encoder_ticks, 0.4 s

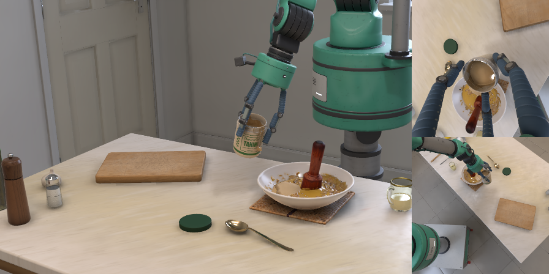R joints -55 17 36 91 -45 27 -103, 533 556 175, 41 3 -91, 27 -96 9, 81. Torso joints 152. Camera 903 2176 726, -15 -94 -32, -98 17 -4
1422,2246,2460,3078,1541,2354,873,81,152

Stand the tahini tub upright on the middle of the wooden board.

1523,2228,2438,3139,1682,2214,813,72,152
